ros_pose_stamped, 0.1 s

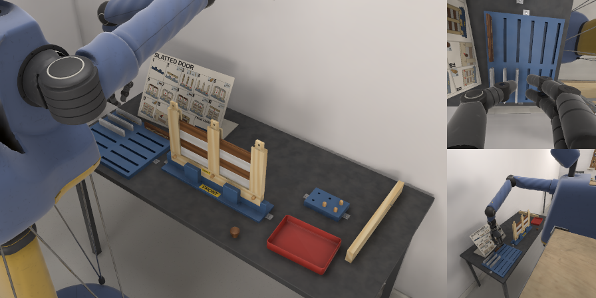R 579 224 193, -8 -1 -100, -100 1 8, 17, tips 0 -20 177, 15 19 179, -15 19 178. Base. Camera -508 -1116 1331, 61 46 -64, 60 -80 0
pose: {position: {x: 0.5795, y: 0.2237, z: 0.1933}, orientation: {x: 0.705, y: -0.708, z: -0.027, w: 0.032}}
gripper: {position: 0.0165}
thumb: {thumb_x: 0.0000, thumb_y: -0.0202, thumb_z: 0.1769}
index: {index_x: 0.0152, index_y: 0.0188, index_z: 0.1786}
middle: {middle_x: -0.0152, middle_y: 0.0189, middle_z: 0.1784}
base: {forward: 0.0000, left: 0.0000, turn_left: 0.000}

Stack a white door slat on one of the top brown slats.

pose: {position: {x: 0.5826, y: 0.2782, z: 0.1549}, orientation: {x: 0.705, y: -0.708, z: -0.026, w: 0.025}}
thumb: {thumb_x: 0.0000, thumb_y: -0.0206, thumb_z: 0.1768}
index: {index_x: 0.0152, index_y: 0.0191, index_z: 0.1786}
middle: {middle_x: -0.0152, middle_y: 0.0186, middle_z: 0.1784}
